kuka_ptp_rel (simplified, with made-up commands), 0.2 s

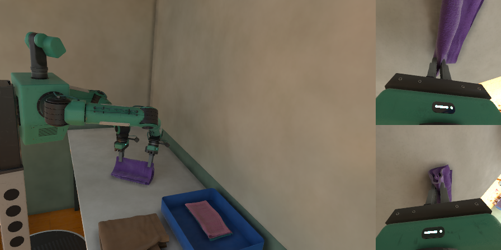R joints 87 21 -121 74 -79 83 99, 596 -200 90, -32 -28 -90, -68 -60 43, 10. L joints 75 10 -103 97 74 -75 41, 471 -59 94, -2 -2 -100, -75 -66 3, 10. Torso joints 744. Base. Camera -205 -1481 889, 61 73 -32, 79 -61 11

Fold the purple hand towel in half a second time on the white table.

R: PTP_REL {A1 0.61, A2 -0.06, A3 -0.49, A4 0.58, A5 0.53, A6 1.99, A7 0.47}
R: GRIP(5.2)
L: PTP_REL {A1 1.17, A2 -2.12, A3 -0.99, A4 1.19, A5 -2.09, A6 -2.46, A7 3.38}
L: GRIP(5.4)
